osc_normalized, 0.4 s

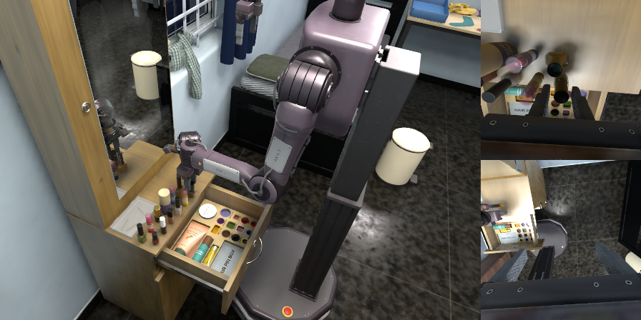R 392 -209 1241, 0 0 -100, 0 -100 0, 110. L 422 142 784, 0 0 -100, 0 -100 0, 33. Base. Camera -35 886 1730, 25 -69 -68, -91 -41 8

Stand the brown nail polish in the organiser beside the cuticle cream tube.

[0.000, 0.000, 0.000, 0.000, 0.000, 0.000, -1.00, 0.000, 0.000, -0.020, 0.000, 0.000, 0.000, 0.65, 0.000, 0.000, 0.000]
